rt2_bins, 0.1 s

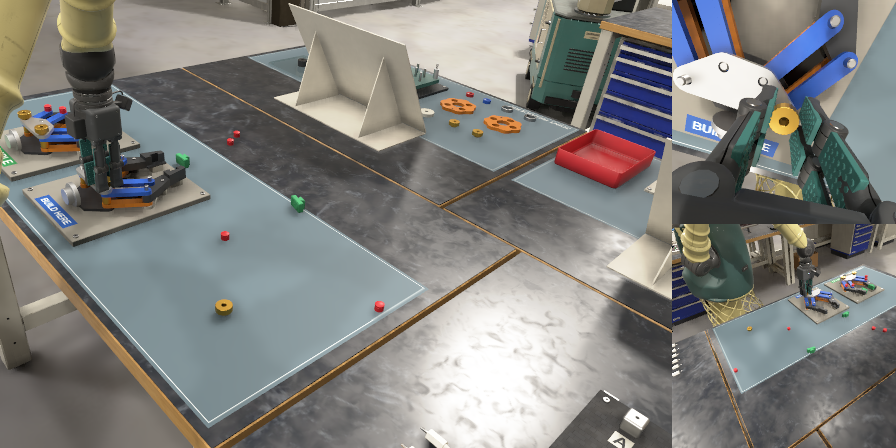R 646 -25 83, -1 0 -100, -42 -91 0, 24. Base. Camera -188 -677 648, 82 19 -54, 28 -95 9

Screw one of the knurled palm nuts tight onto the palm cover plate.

0 128 128 128 127 128 86 255 128 128 128
